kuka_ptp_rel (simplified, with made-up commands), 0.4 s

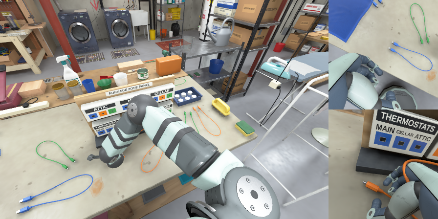R joints 101 2 34 92 42 38 56, 588 -85 27, 39 39 -84, 71 -70 1, 17, tips 13 19 90, 14 60 91, 5 37 62, -8 33 56. L joints 164 45 10 91 45 -58 8, 461 332 345, -21 -78 -58, -58 -39 72, 22, tips 13 -15 91, 14 -63 91, 5 -37 63, -8 -34 56. Torso joints 827. Base. Head -43 43. Camera 116 -54 685, 53 -50 -68, -68 -73 0

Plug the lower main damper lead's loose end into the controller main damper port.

R: PTP_REL {A1 -0.82, A2 -0.13, A3 -0.74, A4 -2.35, A5 -1.78, A6 -0.98, A7 -1.65}
R: GRIP(1.9)
R: SET_thumb({thumb_x 0.9, thumb_y 7.7, thumb_z -1.8})
R: SET_index({index_x 0.7, index_y -6.4, index_z -2.1})
R: SET_middle({middle_x 0.0, middle_y 0.1, middle_z -4.0})
R: SET_ring({ring_x 0.0, ring_y -0.1, ring_z -3.1})
L: GRIP(21.7)
